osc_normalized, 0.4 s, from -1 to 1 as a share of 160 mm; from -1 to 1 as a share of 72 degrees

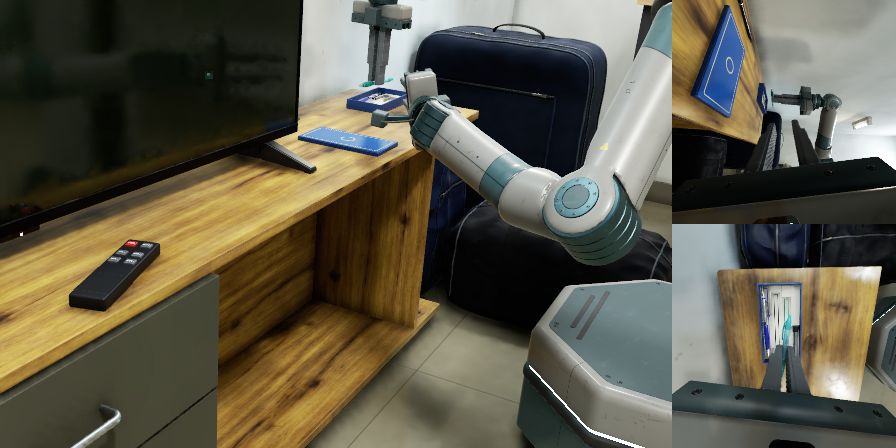R 762 -127 68, 1 0 -100, -99 15 -1, 8. L 567 134 114, 57 -82 0, 17 12 98, 30. Base. Camera -54 1576 453, 43 -82 -37, -87 -48 6

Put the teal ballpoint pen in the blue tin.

[-0.030, -0.114, -0.105, 0.002, 0.009, 0.044, 1.00, 0.000, 0.000, 0.000, 0.000, 0.000, 0.000, 0.54, 0.000, 0.000, 0.000]
